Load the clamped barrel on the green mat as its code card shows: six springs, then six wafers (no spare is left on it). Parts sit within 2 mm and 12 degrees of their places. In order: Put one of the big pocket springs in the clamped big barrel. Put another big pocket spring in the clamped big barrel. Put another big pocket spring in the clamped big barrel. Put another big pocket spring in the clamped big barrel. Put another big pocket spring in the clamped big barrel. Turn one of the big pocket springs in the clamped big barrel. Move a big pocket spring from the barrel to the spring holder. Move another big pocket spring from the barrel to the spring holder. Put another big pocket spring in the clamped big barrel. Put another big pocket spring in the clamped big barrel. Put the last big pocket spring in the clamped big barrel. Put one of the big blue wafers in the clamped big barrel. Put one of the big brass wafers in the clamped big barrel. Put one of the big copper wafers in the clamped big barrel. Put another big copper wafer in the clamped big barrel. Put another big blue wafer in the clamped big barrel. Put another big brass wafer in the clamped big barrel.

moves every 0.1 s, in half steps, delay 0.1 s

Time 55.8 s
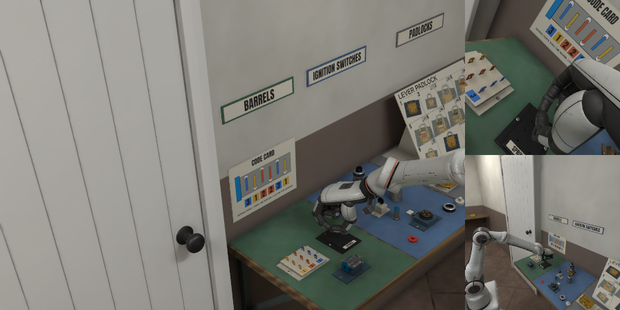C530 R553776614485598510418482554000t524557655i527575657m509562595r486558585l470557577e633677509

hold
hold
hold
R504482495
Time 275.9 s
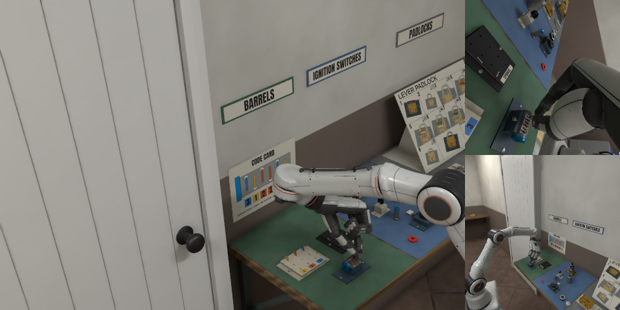C530 R565770579528588463583497556000t521557676i523576678m509562596r486559585l470557577e602690518

R502504499
R502506499
hold
Rt501503499i501497499
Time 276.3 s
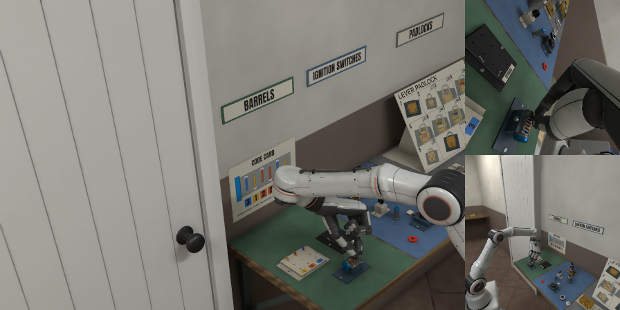C530 R565771579529588463583497556000t521557676i523576678m509562596r486559585l470557577e602690518

Rt500501500i500499500
Rt500499500i500501500
Rt500499500i500501500
Rt500498500i500502500
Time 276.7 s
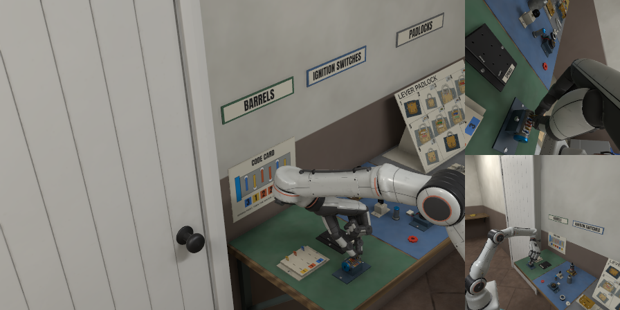C530 R565771579529588463583497556000t521556677i523577678m509562596r486559585l470557577e602690518

Rt500497500i499503500
Rt500494500i499506500m500500501r500500501l500500501
Rt500494500i499506500m500499504r500500503l500498503
Rt501495500m500498505r500501504l500499505
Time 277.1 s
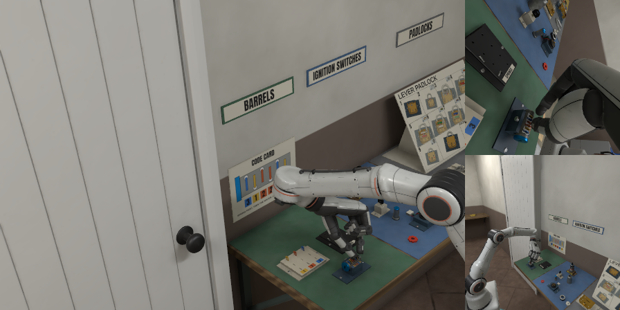C530 R565771579529588463583497556000t520552677i523581678m509562597r486559586l470557578e602690518

Rm500499505r500500503l501499505
Ri500502500r500500503l501500503
Rm499501503l501500502
Rr500499502
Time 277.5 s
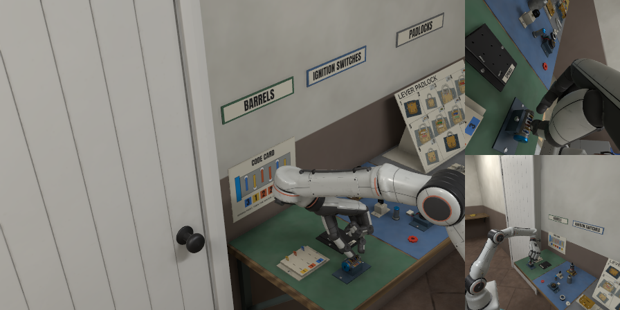C530 R565771579529588463583497556003t521548677i522585678m509561603r486559591l470556583e602690518

Rm500500502r500499502l500500501
Rm500500501
Rr500499502
hold
R502496501
R502484501
R504470499t500497500i499503500
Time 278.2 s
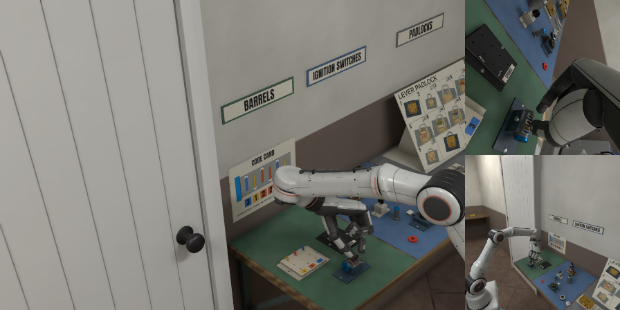C530 R565771579529588463583497556004t521548677i522585678m509562605r486557594l470556585e602690518

R510458495t500493500i499507500
R514452488i499506500
R521446479
R528446471
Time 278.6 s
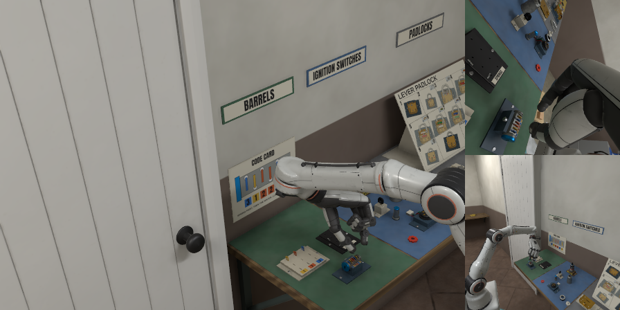C530 R566763578528588463583497556012t521543677i522590678m509562606r486557594l470556585e604688516

R528448469t500499500
R525452472498500499500
R521464479
R515476486i500501500
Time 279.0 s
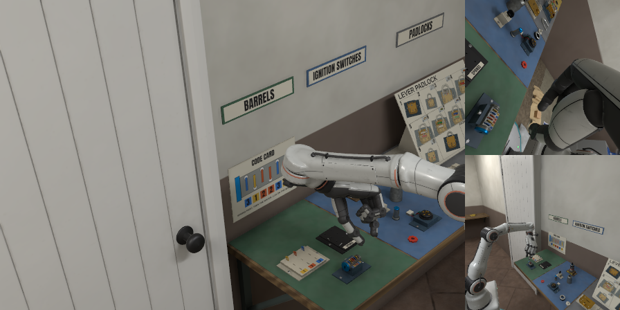C530 R572752571528589463583498556014t521541676i522591678m509562606r486557594l470556585e611683510

R509488492m499500500
hold
R502500499i500501500
hold
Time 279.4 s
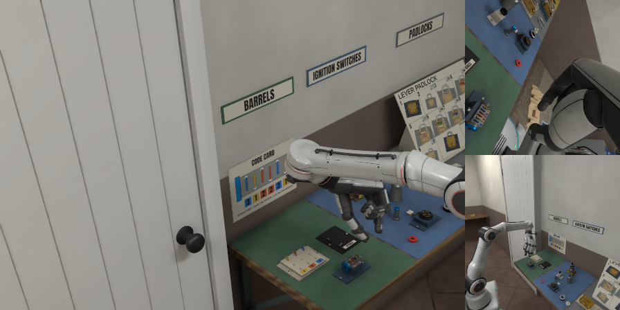C530 R573748569528588463583498556014t521541676i522591678m508562606r486557594l470556585e613682509

Ri500501500
Rm499500500
Ri500501500
hold
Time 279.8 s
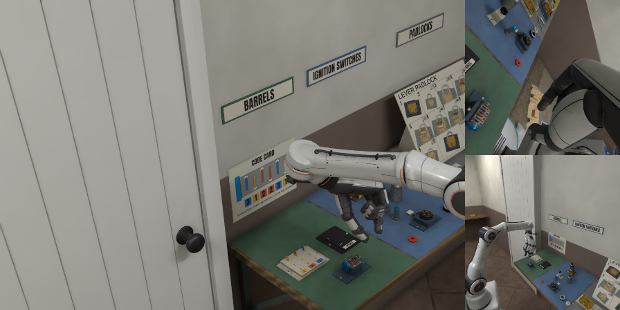C530 R573749569528588462583498556014t521541676i523591678m508562606r486557594l470556585e613682509

Ri501501500m499500500
Rm498500499
Rm499499499
Ri501501500
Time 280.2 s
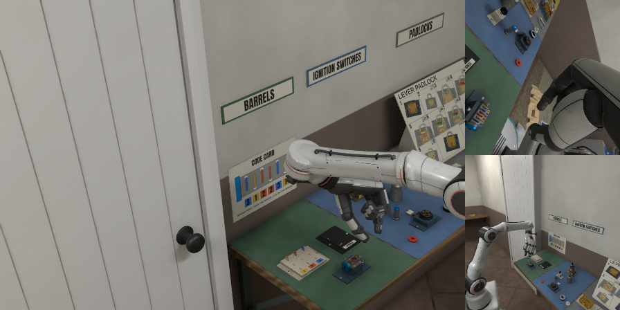C530 R573749569528588462583498556014t521541676i524591678m507562606r486557594l470556585e613682509

Ri501501500m499499500
Rm499500500
Rm499500500
Rm499500500
hold
Ri500501500m499500500
Rm499500500
Ri500501500
Ri500501500m499500500
Ri501501500m498500500
hold
hold
Ri500501500m498500500
Ri500501500
Ri501501500
Rm498500500
hold
hold
hold
hold
hold
hold
Rr499500500
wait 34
Rr499500500
hold
hold
hold
hold
hold
hold
hold
hold
hold
hold
hold
hold
hold
hold
Rr501500500
hold
hold
hold
hold
hold
hold
hold
hold
hold
hold
hold
hold
hold
hold
hold
hold
hold
hold
hold
hold
hold
Rr499500500
hold
hold
hold
hold
hold
hold
hold
hold
hold
hold
hold
hold
hold
hold
hold
Rr501500500
hold
hold
hold
hold
hold
hold
hold
hold
hold
hold
hold
hold
hold
hold
hold
hold
hold
hold
Rr499500500
done
